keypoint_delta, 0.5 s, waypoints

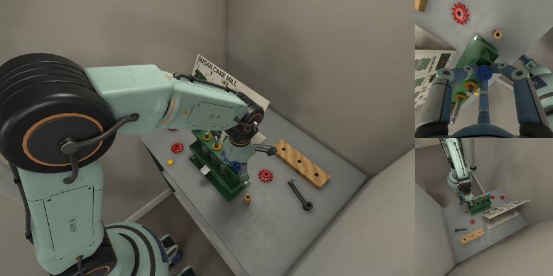R 52 614 322, 0 100 0, -71 0 -71, 24, tips 0 -20 146, 18 10 146, -16 9 145. Base. Camera 1659, -6 82 58, 100 7 0

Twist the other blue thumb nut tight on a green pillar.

R501499501505500505496501495t500497500i503501500m497501500 B500500500
